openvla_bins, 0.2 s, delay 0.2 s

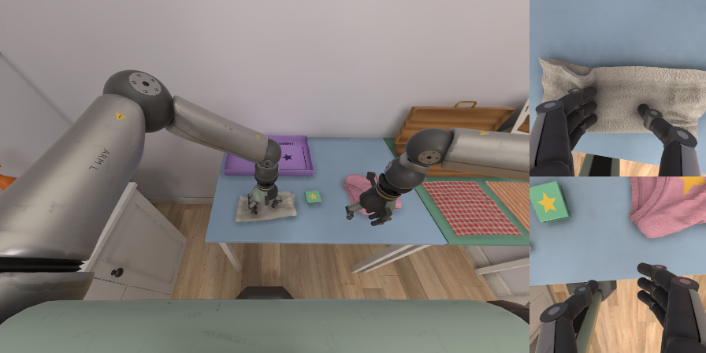R 327 134 598, 0 61 79, 100 1 0, 56, tips 0 -37 145, 23 36 146, 0 37 146, -23 37 146. L -2 120 721, -3 62 79, 99 -7 9, 59, tips 0 38 145, 23 -38 146, 0 -38 146, -23 -37 146. Base. Head 0 52. Camera 1443, 0 -62 -79

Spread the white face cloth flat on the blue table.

128 128 128 128 128 128 113 128 128 128 128 128 128 128 128 128 128 128 128 128 128 128 128 128 128 99 128 124 128 128 132 128 128 131 128 128 132 128 128 128 128 128 128
